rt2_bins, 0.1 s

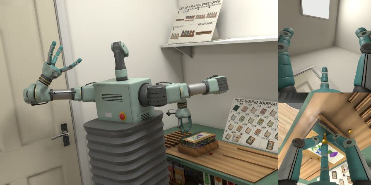R 401 -113 141, -1 0 -100, 100 -6 -1, 13, tips 0 -14 146, 12 7 146, -13 8 146. L -262 79 720, 53 -39 75, 43 -64 -64, 142, tips 0 82 147, 71 -41 147, -71 -41 147. Base. Camera -1237 -1199 756, 74 64 -17, 64 -76 -11

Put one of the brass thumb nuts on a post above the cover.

0 128 128 127 128 127 128 255 128 128 128 128 128 128 128 128 128 128 128 128 128 128 128 0 128 128 128 128 128 128 128 128 128 128 128 128
